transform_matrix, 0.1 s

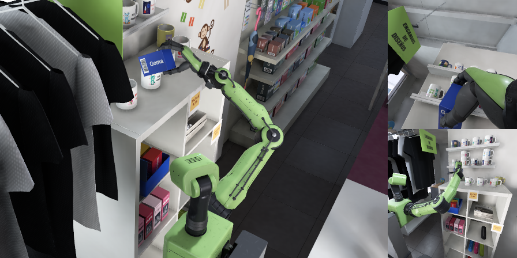R 457 -413 1713, 85 44 -28, 36 -10 93, 75, tips 15 0 125, 20 91 125, 4 89 125, -13 87 121. Camera -351 883 2550, 36 -71 -60, -86 -51 9
matrix: -0.380 0.356 0.854 0.457 0.893 -0.097 0.439 -0.413 0.239 0.929 -0.281 1.713; gripper: 0.075; thumb: 0.015 0.000 0.125; index: 0.020 0.091 0.125; middle: 0.004 0.089 0.125; ring: -0.013 0.087 0.121

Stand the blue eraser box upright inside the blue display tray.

matrix: -0.433 0.475 0.766 0.440 0.865 -0.021 0.502 -0.390 0.254 0.880 -0.401 1.708; gripper: 0.060; thumb: 0.016 0.032 0.123; index: 0.020 0.070 0.124; middle: 0.005 0.084 0.125; ring: -0.012 0.084 0.121
